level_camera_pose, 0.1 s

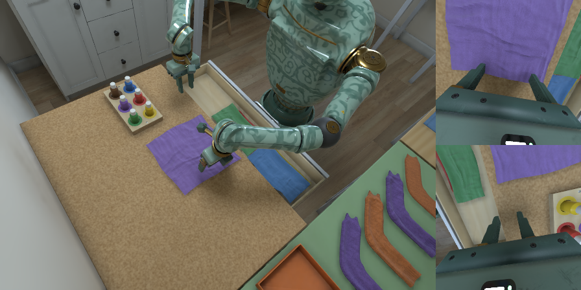R -39 760 718, 11 98 -14, -78 0 -62, 36. L 73 800 428, -11 98 14, 79 0 61, 95. Base. Camera 1636, 9 85 52, 99 -11 0
R490690429511598486422500438036 L518700357489598514579500561095 B500500500

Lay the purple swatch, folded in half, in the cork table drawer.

R496692420511598486422500438036 L518700356489598514579500561090
